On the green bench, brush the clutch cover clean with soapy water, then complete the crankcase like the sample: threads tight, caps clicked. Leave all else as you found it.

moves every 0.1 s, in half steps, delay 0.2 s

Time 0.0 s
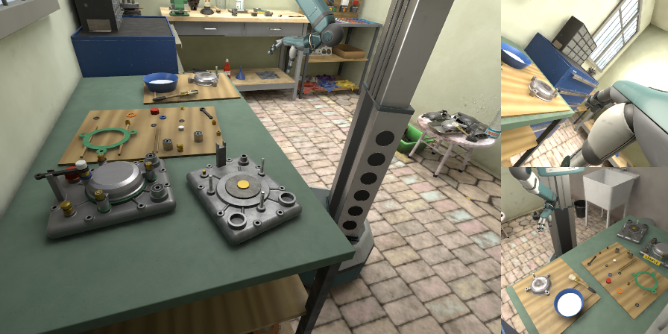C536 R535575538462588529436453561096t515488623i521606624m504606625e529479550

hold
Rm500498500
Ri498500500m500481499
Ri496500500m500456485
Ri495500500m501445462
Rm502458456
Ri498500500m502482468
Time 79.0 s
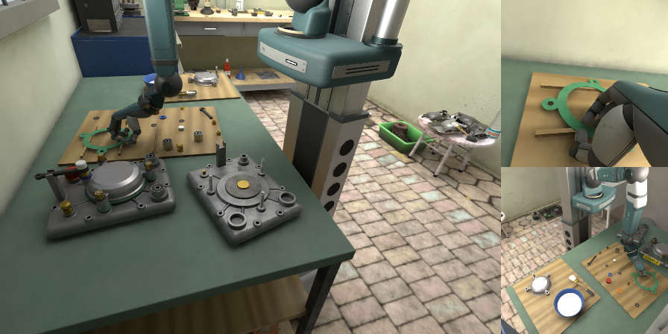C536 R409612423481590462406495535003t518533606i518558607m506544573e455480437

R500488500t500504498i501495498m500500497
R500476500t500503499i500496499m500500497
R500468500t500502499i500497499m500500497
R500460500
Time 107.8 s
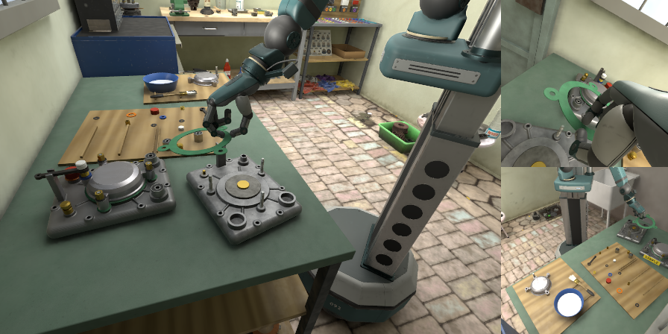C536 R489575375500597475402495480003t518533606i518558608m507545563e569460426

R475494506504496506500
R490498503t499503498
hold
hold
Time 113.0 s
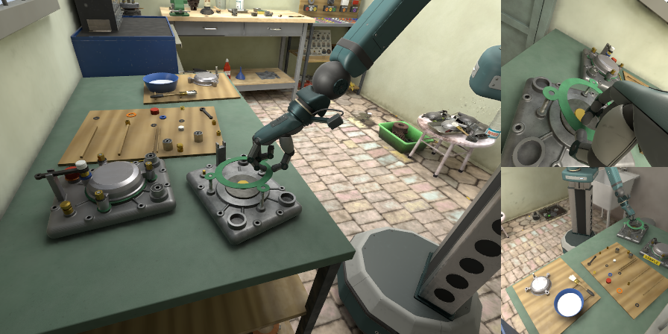C536 R515594372498598481400497495003t518533607i519558608m507545563e603480405

R502504501
R500504500
hold
hold
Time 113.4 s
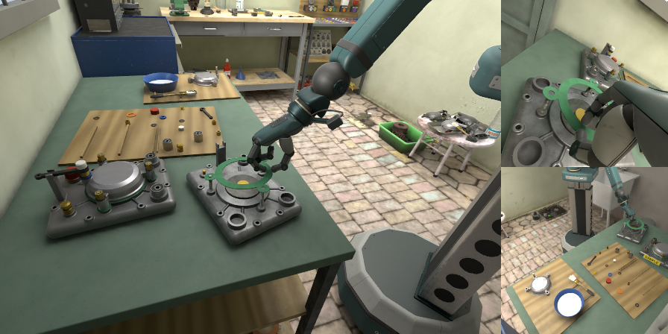C536 R515595372498598481400497495003t518533607i519558608m507545563e603480405

hold
hold
hold
R502500501
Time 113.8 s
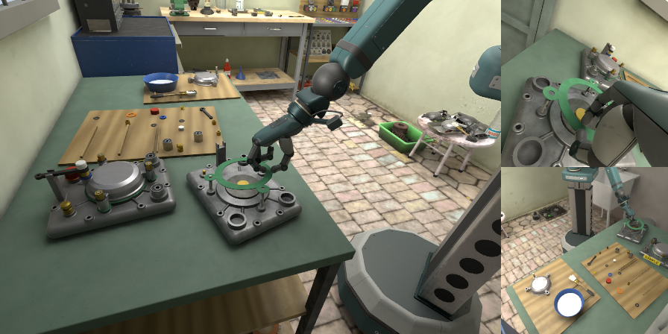C536 R515595372498598481400497495003t518533607i519558608m507545563e603481405

R502502501
hold
hold
R500502500
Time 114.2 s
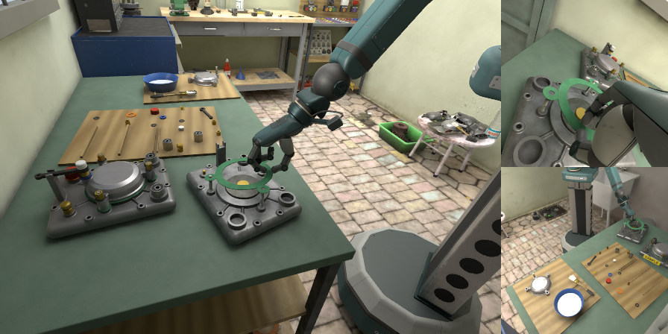C536 R515595372498598481400497495003t518533607i519558608m507545563e603481405

hold
R500504500
hold
hold
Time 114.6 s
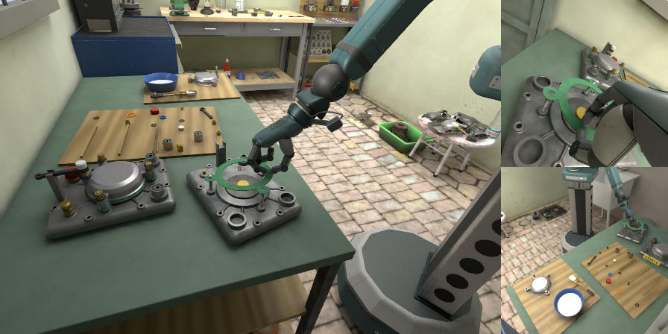C536 R515596372498598481400497495003t518533607i519558608m507545563e603481405

hold
R499504502
R499506502
R502506501
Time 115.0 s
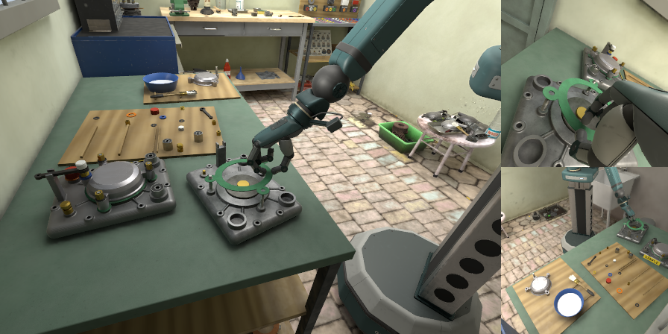C536 R515596372498598481400497495003t518533607i519558608m507545563e602481405

R501502498
R501502498
R499502502
R500502500
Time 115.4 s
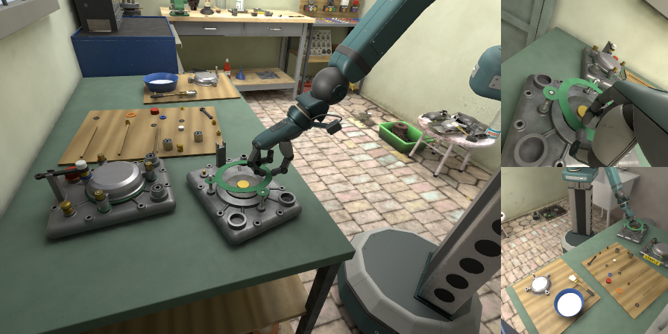C536 R515597372498598481400497495003t518533607i519558608m507545563e602482405

hold
R501502498
R500504500
R501504503
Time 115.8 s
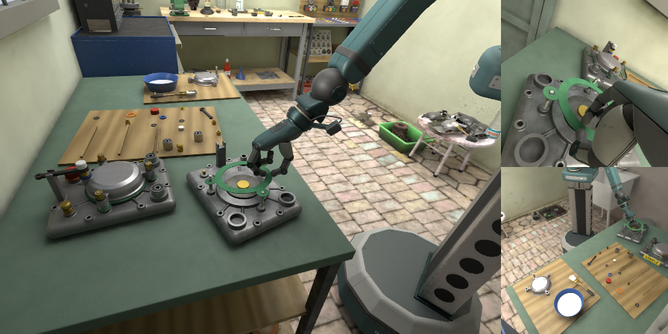C536 R515598372498598481400497495003t518533607i519558608m507545563e602483405

hold
hold
R500500500
hold
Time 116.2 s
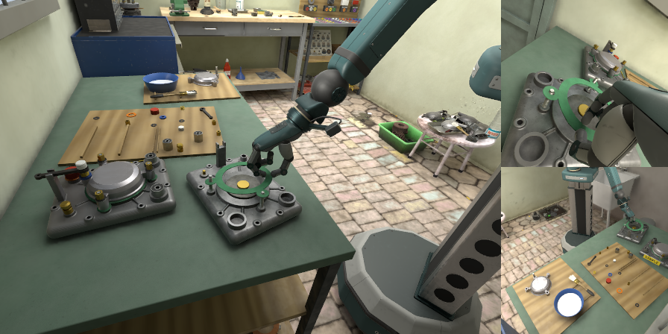C536 R515598373498598481400497495003t518533607i519558608m507545563e602483405

R500506500
R500510500
R501516498
R501518498
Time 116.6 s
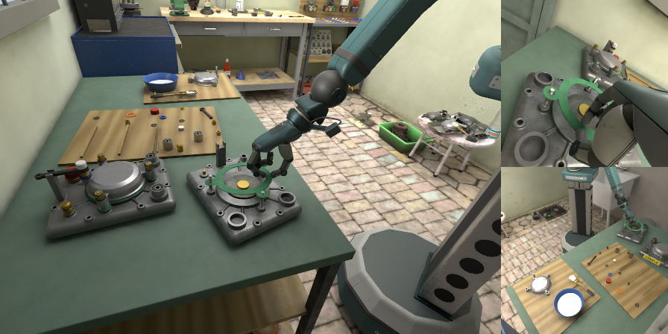C536 R515599372498598481400497495003t518533607i519558608m507545563e602483405

R502520501
R502518501
R500516500
R498512499
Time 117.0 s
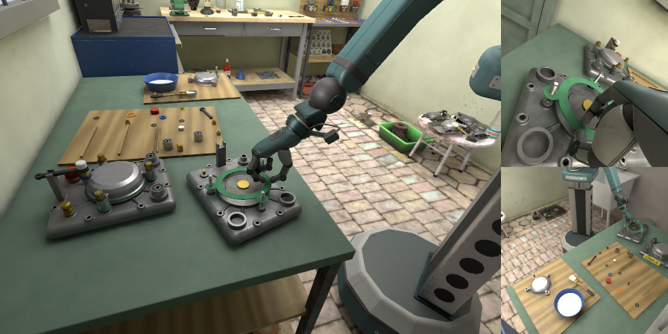C536 R516603372498598481400497495003t518533607i519558608m507545563e601486404

R499508502
hold
hold
hold
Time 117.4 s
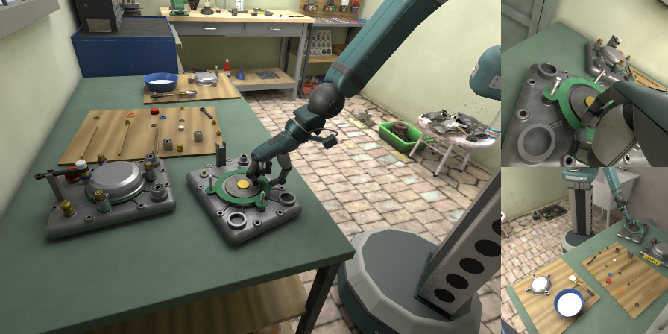C536 R515605372498598481400497495003t518533607i519558608m507545563e601489404

Rt500502499i500497498
Rt501500500i500499500
Rt500498500i500502500
Rt500495500i500505500
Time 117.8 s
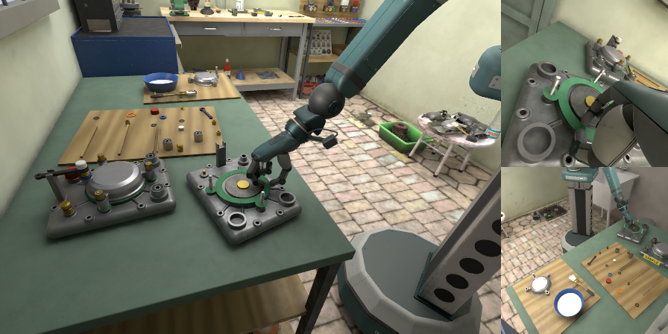C536 R515605372498598481400497495003t518533607i519558608m507545563e601489404

Rt499492501i499510500m500499503
Rt499496500m500499506
hold
Rt500501499i499503499m499500506
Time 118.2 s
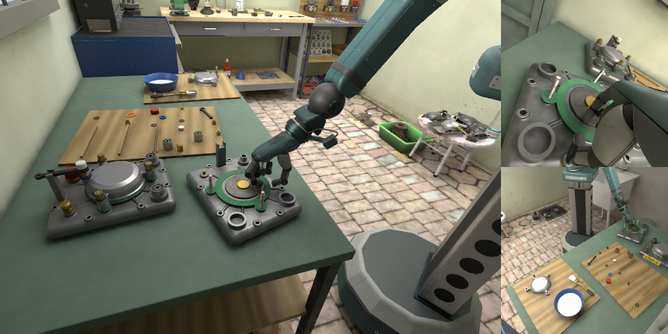C536 R515605372498598481400497495012t518527607i518564608m507544564e601489404

Rm499500506
Ri499500500
hold
Ri500498500
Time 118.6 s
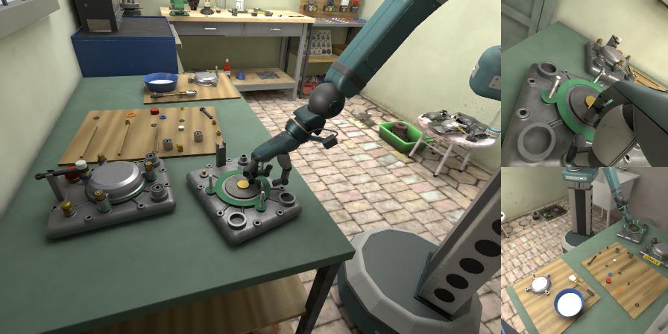C536 R515605372498598481400497495014t517527607i517568607m506543572e601489404

R500492500
R500480500m500500501
R500464500
R500454500
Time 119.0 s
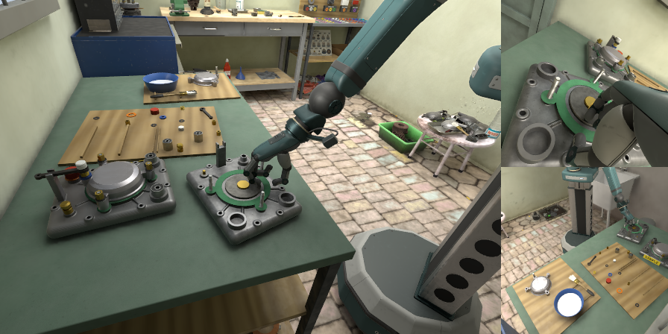C536 R515604372498598481400497495013t517527606i517567608m506543574e601488404

R499446508
R499438521501504498500
R498442529
R498454529500504500500
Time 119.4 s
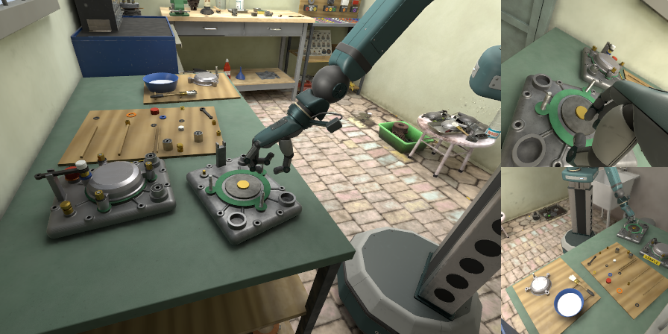C536 R515595373498598481400497495013t517527606i517567607m506543574e602481405

R499474521500504500500
R498488510
hold
hold
